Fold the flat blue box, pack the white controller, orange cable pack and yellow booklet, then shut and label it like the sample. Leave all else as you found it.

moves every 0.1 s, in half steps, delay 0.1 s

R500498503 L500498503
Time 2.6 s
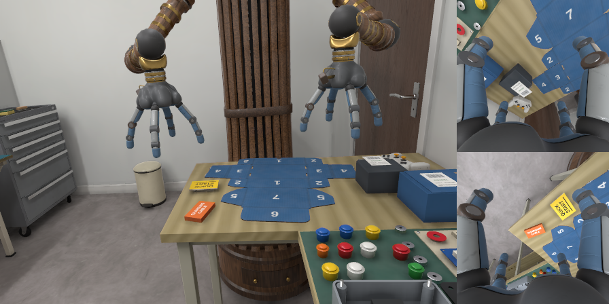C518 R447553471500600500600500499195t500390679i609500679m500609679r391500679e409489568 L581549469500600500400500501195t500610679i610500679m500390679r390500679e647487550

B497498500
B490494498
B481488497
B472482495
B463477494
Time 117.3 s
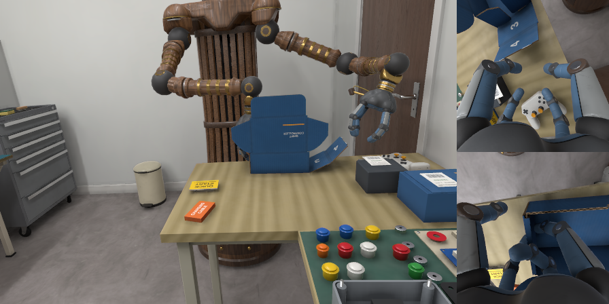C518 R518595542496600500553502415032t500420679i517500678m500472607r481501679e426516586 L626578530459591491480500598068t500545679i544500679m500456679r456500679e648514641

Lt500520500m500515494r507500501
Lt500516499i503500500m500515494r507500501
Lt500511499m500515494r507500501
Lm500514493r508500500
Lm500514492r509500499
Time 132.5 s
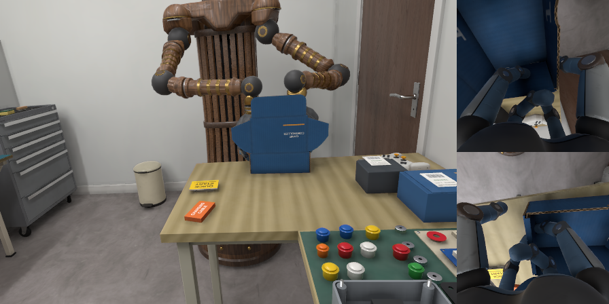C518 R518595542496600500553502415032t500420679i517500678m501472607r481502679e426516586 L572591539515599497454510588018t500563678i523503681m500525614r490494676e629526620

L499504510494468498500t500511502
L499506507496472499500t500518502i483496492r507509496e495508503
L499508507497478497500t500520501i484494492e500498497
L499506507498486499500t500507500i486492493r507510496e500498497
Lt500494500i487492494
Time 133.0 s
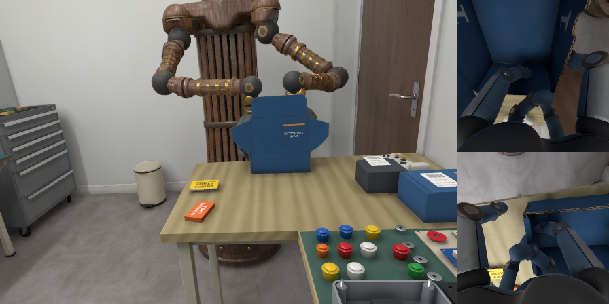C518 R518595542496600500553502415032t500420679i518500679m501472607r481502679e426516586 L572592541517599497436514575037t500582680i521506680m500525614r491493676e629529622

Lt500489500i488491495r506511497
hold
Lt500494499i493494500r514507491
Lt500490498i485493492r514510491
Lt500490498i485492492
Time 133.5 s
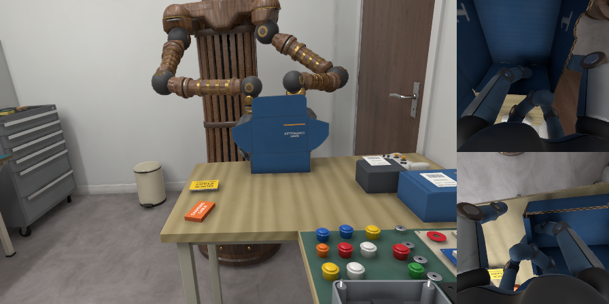C518 R518595542496600500553502415032t500420679i518500679m501472607r481502679e426516586 L572592541517599497435513574028t500573679i521506682m500525614r491492675e629529622

Li484492491
L500504503t500493499
Lt500494499r512511493
hold
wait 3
L499502502500494497500
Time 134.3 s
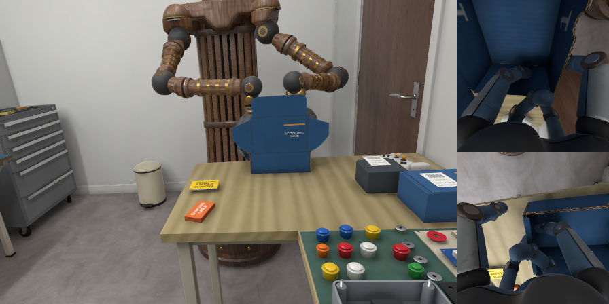C518 R518595542496600500553502415032t500420679i518500679m501472607r481502679e426516586 L573592541516599497435513575026t500571678i521505681m500525614r492492674e629529622

L500500503498488499500
L500500503498486499500e498500496
L499498502498484499500e501490490
L497498500497482500500i482492491r509511495e502486489
L497498500497482500500i481492490r508512495
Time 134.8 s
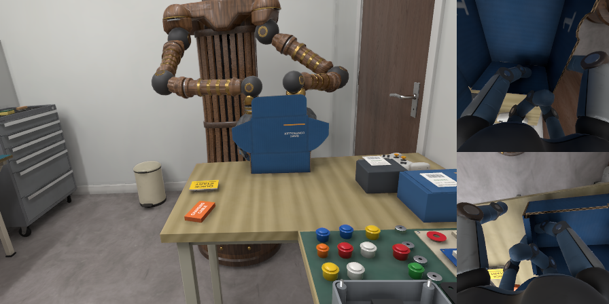C518 R518595542496600500553502415032t500420679i518500679m501472607r481502679e426516586 L573592542517598497430514570026t500571678i523505681m500525614r494492674e629528622

L497496497497480500500r506512496e495498493
L495496496497480500500r505512497
L495498496497484500500t500495500r503512498
hold
hold
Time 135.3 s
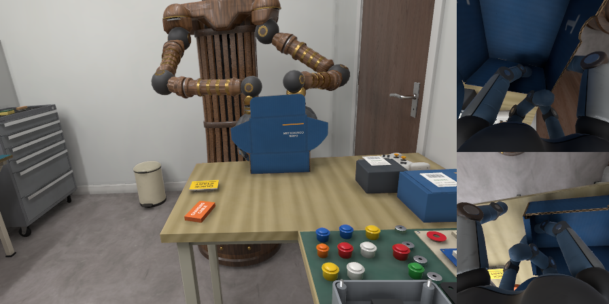C518 R517595542496600500553502415032t500420679i518500679m500472607r481502679e426516586 L573592542517599497425515564025t500570678i523507681m500525613r497492672e630527622

L497506497
L496516499498490499500
L494520500498492499500
L496526502
L497532503498494499500m500500502
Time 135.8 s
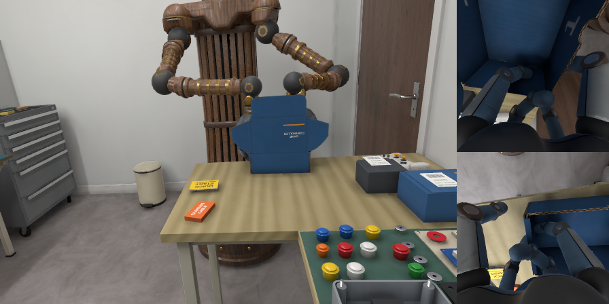C518 R517595542496600500553502415032t500420679i518500679m500473607r481502679e426516586 L573593542516599498425514564024t500570678i520505680m500526611r495491673e630527622

L497538503m500499507
L498542506498496499500m500498511
L499544507500498497500m500496513
L499542507
hold
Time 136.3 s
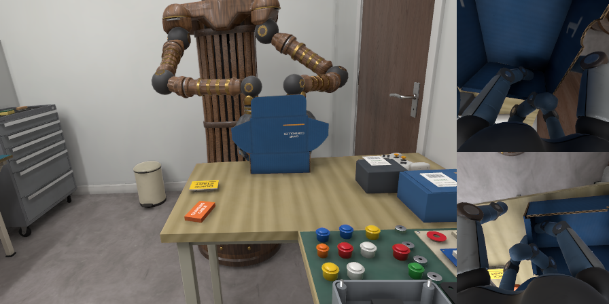C518 R517595542496600500553502415032t500420679i518500679m501473608r481503679e426516586 L573595542516599497425514565023t500570678i517506678m500528605r493491674e629529623

hold
R499508504 L499524507e497506500
R499498504 L499508507e501500498
R499496504498504499500 L499498507500500497500e501498498
R497496503498506499500m499502505r503496500 L499490507498504499500m500498509e504492498
R497496497500510500500i498500500m498503505r505492499 L497490503500510500500m500496513
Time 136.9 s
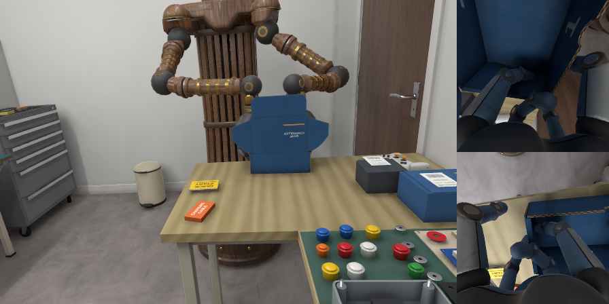C518 R517594542496600500552502415033t500420679i518500679m501473611r481504679e426516586 L573595542517599497425514565022t500569678i516505678m500528607r492491675e630528623

R498498490500512500500m498503506r506489499 L498492496503518503500t500498500m501496513r509512494
R497500482497514500500i497500501r502497500 L498496490505524504500m501495513r511511493
R495500475497516500500i499500500m500502504r499503500 L498496487505526504500i490494494m501495512r513509492
R495500469499516502500m501501503r497505501 L496496483505526504500i489494494m501495510
R495500466499514502500i501500499m502500501 L496496483505526504500
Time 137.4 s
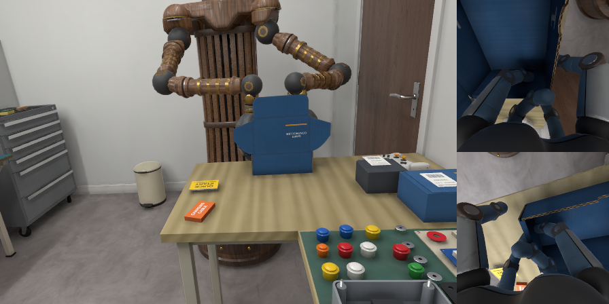C518 R518593538496600500542502409035t500420679i516500680m499475615r485496679e427516586 L573594541514599497439511578020t500566678i514503677m501527614r489494677e632524621

R496500465497514500500i502499499m503498499r499502500 L496498483505524507500
R498500463497514500500m502498498 L495498482505524507500e499482480
R498498466498512499500i501500500m501498497e526484491 L495496482503526505500e497480479
R499498467498512499500m499499497 L496498483503526505500e496484480
R498498469497514500500i499501500m498500499 L496498486503526505500
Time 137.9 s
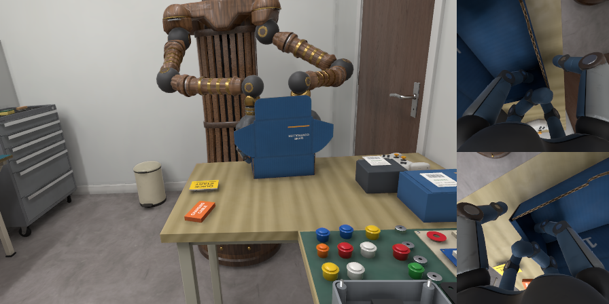C518 R517593528495600500530501405033t500421679i518499679m502473613r483500679e433513584 L571593535509600498460505591021t500566678i513501677m502526616r489495677e632520617

R498498475499512502500i499500500m499501501 L495498488503526505500
R497496479499508502500 L496498489503520505500
R498498485497504500500m500501502 L497498492502514504500
R498498493498502499500 L497498495
L497498500500502500500
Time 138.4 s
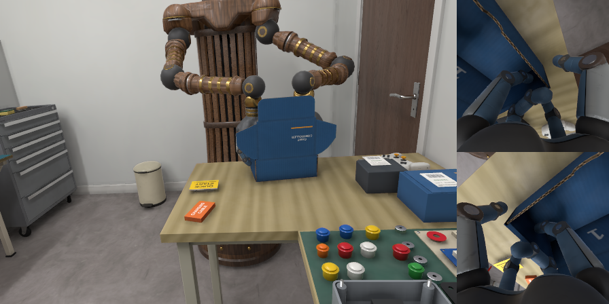C518 R517593520494600500521501402033t500421679i517500679m500474613r483500679e438511583 L571593531505600500479501598021t500566678i512500677m502525617r488498678e632517614

hold
hold
hold
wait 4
Lt500518500i507500500m496501493r493500500
Lt500522499m495502490r493500501
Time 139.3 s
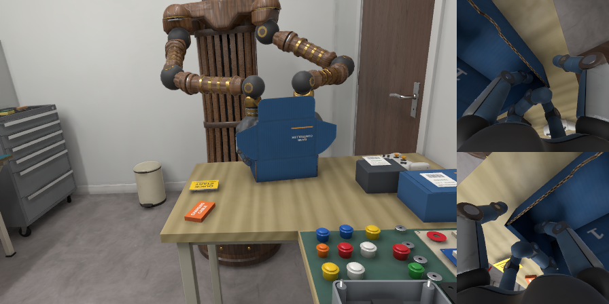C518 R517593520495600500520501402034t500421679i517500679m500474613r483500679e437511583 L571593531505600499480501598023t500567678i512500677m502525617r488498678e631517614

Lt500525497i507500500m496503488r493500500
Lt500525495i507500500m500501498r493500500
Lt500525493i509500501m502499504r493501500
Lt500519494i512500503m502499506r490501502
Lt500513496i514500505r488501504
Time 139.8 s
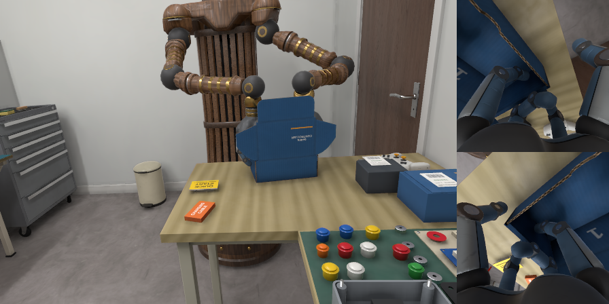C518 R517593520495600500520501402034t500421679i517500679m500474613r483500679e437511583 L571593531505600500480501598064t500610672i524500677m499527610r477499678e631517614

Lt500509498i515500505r487501504
Lt500508498i514500504r488501503
Lt500508498i513500502m500499501r489501502
Lt500508497i512500501r489500501
Lt500508497i512500501r489500501
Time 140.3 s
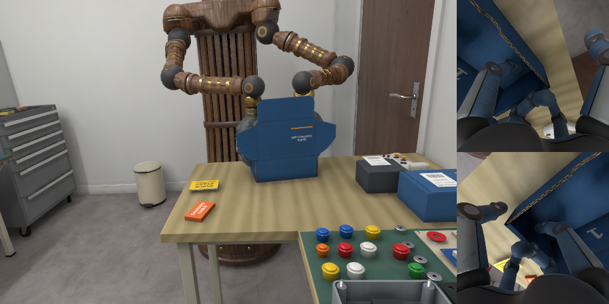C518 R517593520495600500520501402034t500421679i517500679m500474613r483500679e437511583 L571593531505600500480501598080t500626668i546500683m500526613r459500682e631517614

Lt500508497i512500501r489500501
Lt500507496i512500500r488500500
Lt500508495i511500499r488500500
L500496503t500508495i511500499r488500500
Li512500499r488500499
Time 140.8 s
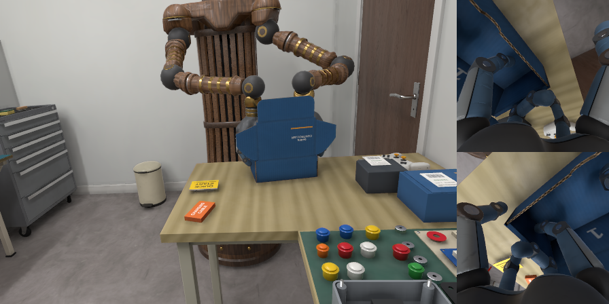C518 R517593520495600500520501402034t500421679i517500679m500474613r483500679e437511583 L571593531505600500480501598093t500638662i564500683m500526613r441500683e631517614

Lt500506496i512500499r488500499
Lt500506495i512500498r488500499
Lt500505496i512500498r488500498
Rt500495501i507500500r493500500 Li512500498r488500498
Rt500478496 Li510500498r488500498
